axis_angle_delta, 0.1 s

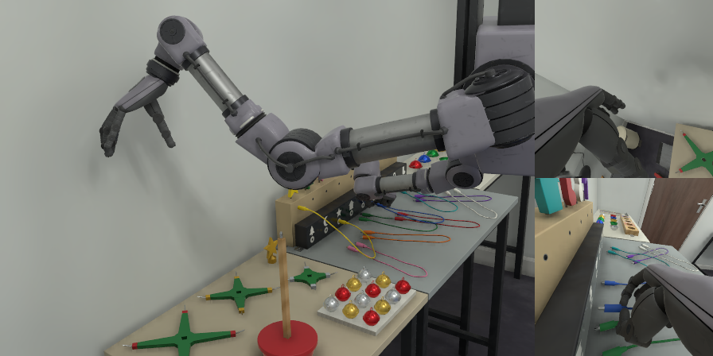R 395 -625 40, 31 -25 -92, -66 -75 -2, 0, tips 15 37 108, 21 52 109, 5 45 63, -12 42 56, -28 39 51. L 693 237 497, -6 9 -99, -86 -51 1, 96, tips 15 12 123, 26 -105 124, 5 -106 125, -16 -106 122, -40 -102 103. Base. Camera 62 1173 806, 35 -88 -34, -94 -34 -6

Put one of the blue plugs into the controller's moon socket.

right position: 1.2 5.1 0.2; rotation: 0.66 0.62 -0.43 2.3; thumb: 0.2 1.0 -0.4; index: -0.1 -1.0 -0.6; middle: 0.0 0.0 0.0; ring: 0.0 0.0 0.0; little: 0.0 0.1 0.0
left position: 0.0 0.0 0.0
base: 0.0 0.0 0.0
